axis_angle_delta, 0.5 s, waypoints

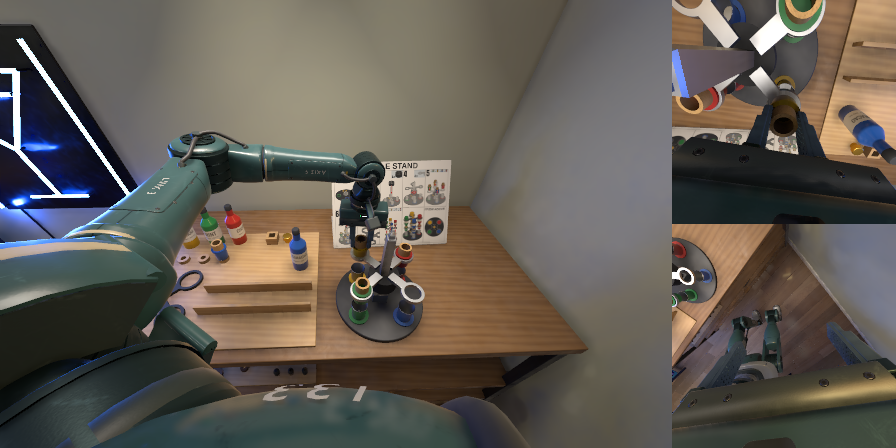R 310 -278 460, 0 0 -100, 0 -100 0, 110. L 504 197 176, 0 -1 -100, -39 92 -1, 31. Base. Head 30 40. Camera 103 42 597, 66 38 -64, 50 -87 0

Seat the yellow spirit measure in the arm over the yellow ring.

right position: 0.0 0.0 0.0
left position: 0.0 0.0 -2.5; gripper: 5.0
base: 0.0 0.0 0.0
head: -0.1 0.0
